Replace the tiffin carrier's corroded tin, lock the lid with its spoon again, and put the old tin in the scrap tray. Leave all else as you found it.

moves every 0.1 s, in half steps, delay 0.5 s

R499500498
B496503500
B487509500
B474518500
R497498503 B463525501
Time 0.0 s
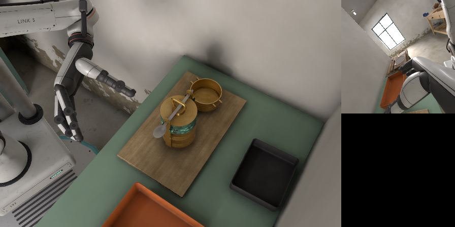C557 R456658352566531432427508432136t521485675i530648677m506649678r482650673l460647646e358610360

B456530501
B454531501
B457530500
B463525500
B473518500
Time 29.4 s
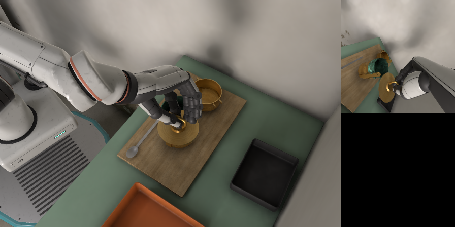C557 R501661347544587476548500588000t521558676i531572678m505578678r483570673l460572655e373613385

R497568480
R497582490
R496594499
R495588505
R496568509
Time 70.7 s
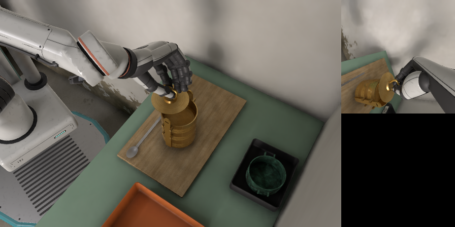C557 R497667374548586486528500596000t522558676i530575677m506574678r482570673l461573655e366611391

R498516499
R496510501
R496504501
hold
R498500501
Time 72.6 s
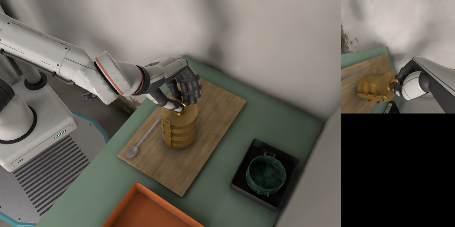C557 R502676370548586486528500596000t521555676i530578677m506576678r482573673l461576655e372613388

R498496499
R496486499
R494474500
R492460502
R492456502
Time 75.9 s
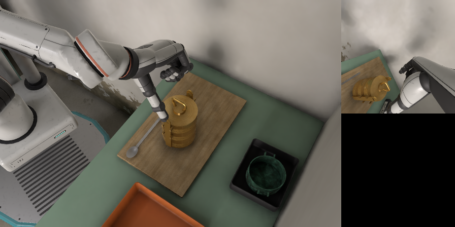C557 R498659369544589488538494592090t522490677i521640679m509562605r486557593l470555584e369612389

R476508488516522506500
R478510487516522506500t500505500i500495500
R479508489516522506500t500506500i500496500
R478512487514522507500i500495500
R476514488516524506500t500505500i500496500
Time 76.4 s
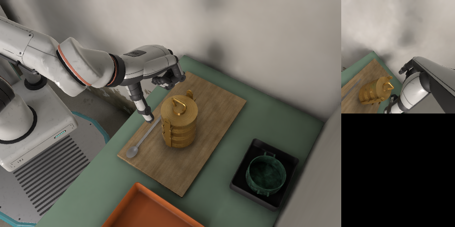C557 R492659366536593493557484581084t522495677i522638679m509562606r486557594l469555585e364611391

R474518486519526508500t500505500i500496500
R476516488518524506500t500505500i500496500
R480514489514520507500t500505500i500494500
R480516489514520507500t500505500
R476520488516524506500t500505500i500494500
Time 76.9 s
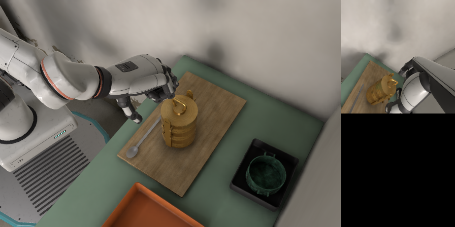C557 R486663363530595501574476563072t522503677i522631678m509562606r486557594l470555585e359610393

R474524486519526508500t500505500
R476524486519526508500t500504500i500494500
R480522489516522506500t500504500
R481520491514520505500t500504500i500496500
R479524489516524506500t500504500i500495499
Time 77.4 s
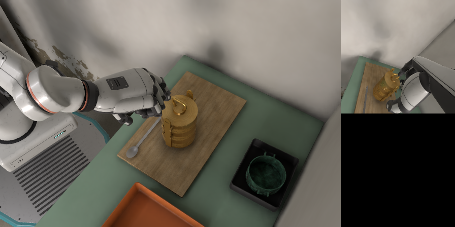C557 R480668361525596511587472541061t522510677i522624678m509562606r486557594l470555585e354610395

R476528488519528508500t500504499i500495498
R478530487519526508500t500504497i500495495
R480528489516522506500t500505494i500495491
R481528491514520505500t499504492i499496491
R483528490514522505500t500505490i500496491
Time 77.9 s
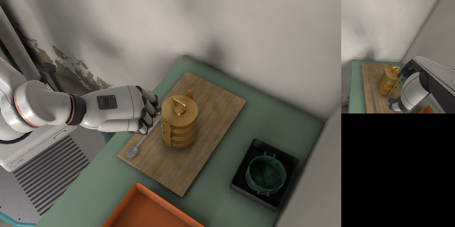C557 R475674358524595522595473516051t522517677i522617678m509562606r486557594l470555585e350610399

R481534491516524506500t500504491i501496491
R481536491518524506500t501505489i501496491
R483536490516522506500t501505490i501496493
R485534491514520507500t501504493i501497496
R486538493514522507500t499501502i500498500m500500499r500500499l500500499
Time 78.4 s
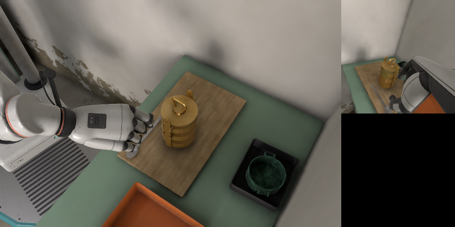C557 R469682355525591532597478489039t522524671i522607669m509562606r486557594l470555585e347610401

R488544495514524505500t500503501i501496498m500500496r500501497l500500497
R491548496514522505500t500499501i500499499m499500500r499500500l501500500
R493548498512518505500t501501497i500501499m500500501r500500501l500500501
R499554498511516503500
R504558501509514504500i500501501
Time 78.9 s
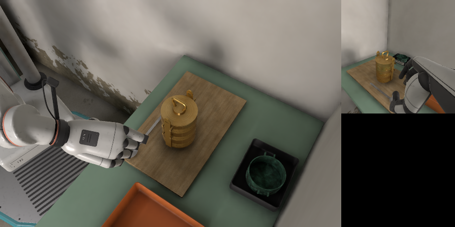C557 R465691353528587541593487466028t523532655i523601657m509562606r486557594l470555585e346610403

R505546503505510503500
R505528503502506501500
R502514501
R501506502500502500500
R500502500
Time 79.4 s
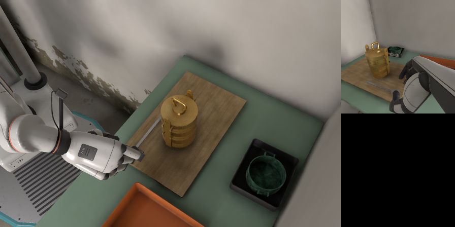C557 R464705353533582547585496447026t523533655i523600656m509562605r486557594l470555585e347610402

hold
hold
hold
R498498501
hold
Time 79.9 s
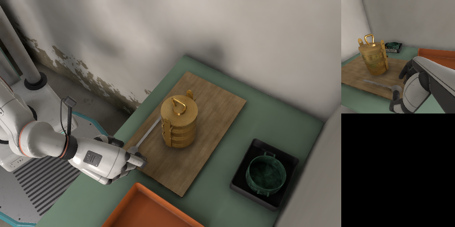C557 R465712353534581548582500443026t523534655i524600657m509562605r486557594l469555585e350610399

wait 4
R500500500
hold
hold
hold
R501514502t500503500i500498500
R503530505500498500500t501505499i501496499m500500497r500500498l501500498
R505532505t500502500i500499500m499500500r499500500l501500500
R503524503t500504499i500497499m500500499r500500499l501500499
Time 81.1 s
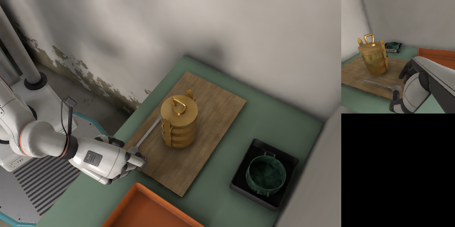C557 R465713353534581548582500442026t523534655i524600657m509562605r486557594l469555585e350610399

R501514504500500500500t500499500i500500501m500500502r500500501l500500501
R501508502t500501500i500498500m501500500r500500499
Rt500498501i500500501m500500501r500500501
hold
Rt500502500i500498500
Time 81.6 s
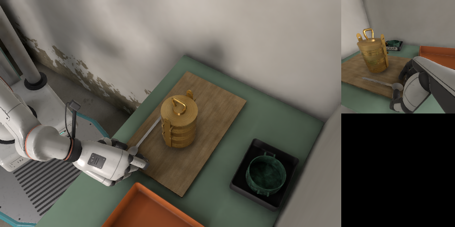C557 R466718354533581548582500443021t524537654i524597656m509562604r486557593l470555584e353610396

Rt500505500i500495500
hold
Rt500504500i500495500
Ri501495500
hold
R498500501t500502500i501495500
Rt500498500i499500500
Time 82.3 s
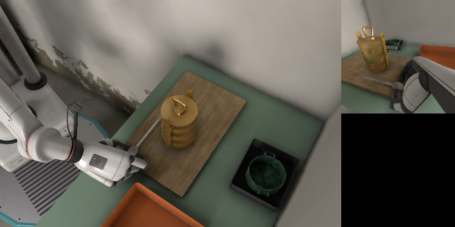C557 R467720354533581548582500443018t524539654i524594656m509562605r486557594l470555585e354610395

Rt500502499i500497498m500500499r500500499l500500499
Rm500500497r500501496l501501497
Rt500504499i501496499m500500496r500500496
Rm500500495r500500496l501501496
Rm500500495r500500496l500500497
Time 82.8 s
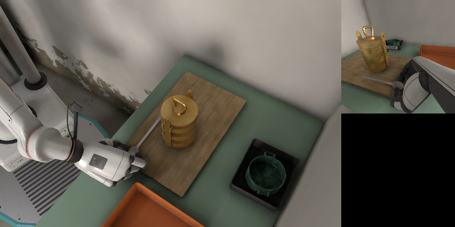C557 R467720354533581548582500443011t525542654i525588657m509562605r486557594l470555585e354610395

Rm500500496r500501496l500500497
Rm500500497l500501497
R498498501l500501499
R498488499
R497474495t500504499i500497499m500500501
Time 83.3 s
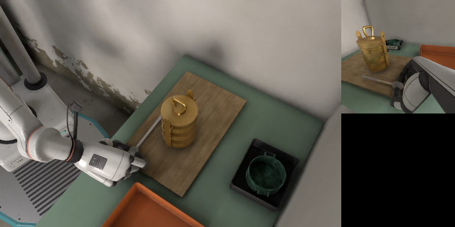C557 R467720354533581548582500443010t525543654i525587656m509562601r486557590l470556581e354610395

R492456486502500499500t500505499i500496499m500500499r499501499l501500499
R488444476m500501497r499501497l501501497
R487438466502500499500t500506498i501494498m500500496r500501496
R487438460504500499500t500507498i501493497m500500496l500501497
R490446461t501507498i502492497m500501497r500501497
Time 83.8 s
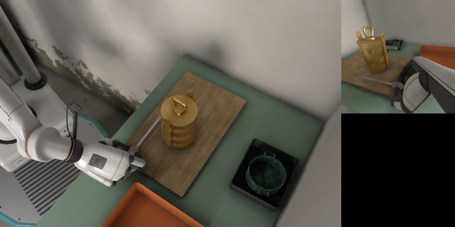C557 R467719354533581548582500443010t525543654i526586656m509562596r486558586l469557578e354610395

R492454463t501508497r499502498
R496454460504500499500t501509497i502491496r499501499
R496450453t501508497i501492496m500500499l500500499
R496452453504500499500t500505498i500494497r500501499
R499458457m500500498r500501498
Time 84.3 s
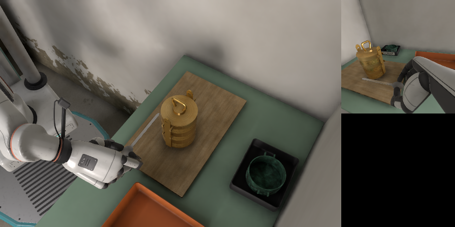C557 R464706349534580549582500443009t524544654i525586657m509562593r486559583l470558575e350610399

R503462456501500498500t501507498i501493497
R508462452501500498500t501508497i501492496
R514470453504502499500t501507497i501493497l501501499
R520478459t501505497i501494497
R517486471t500507497i501493497
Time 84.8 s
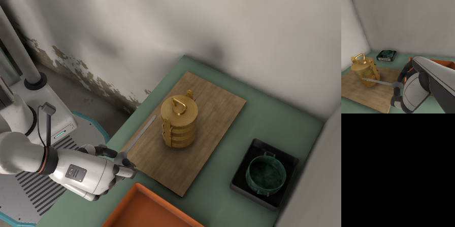C557 R463692336535578551582501443010t524544655i525586657m509563590r486560581l469559573e352610397

R511490480499500498500i501492496
R508494490i501493497
R503496495t501505498i501494497
hold
R498498501
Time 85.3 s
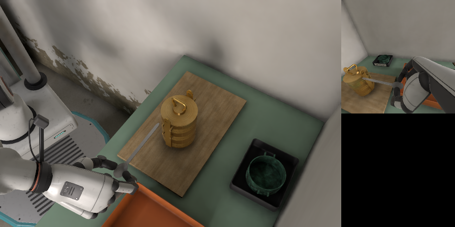C557 R466683324536577553582502442010t525544655i525586657m509564589r486561579l469560572e358611388

hold
hold
hold
R502498508499502496500
R504498515497502495500
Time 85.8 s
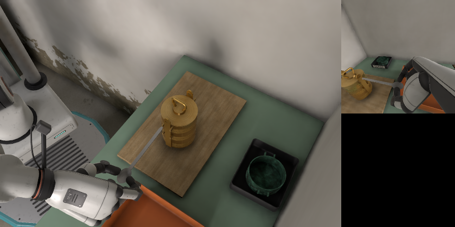C557 R468682321536577553582502442010t525544655i525586657m509564589r486561579l469560572e360611386

R504498515495502495500
R503496512495502495500
hold
R499498504
R499498502
hold
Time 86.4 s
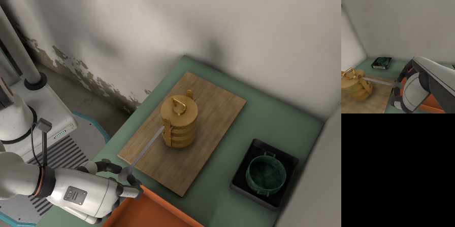C557 R469682322538577552581499442010t525544655i525586657m509564589r486561579l469560572e359611387

hold
hold
hold
hold
hold
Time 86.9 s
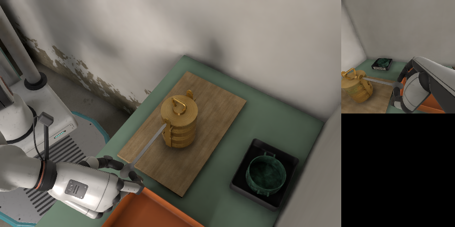C557 R470682324540577550581496441010t525544655i525586657m509564589r486561579l469560572e357610390

hold
R499498502
R499500504
R502498506
R504498507
R504498507
hold
R499498502
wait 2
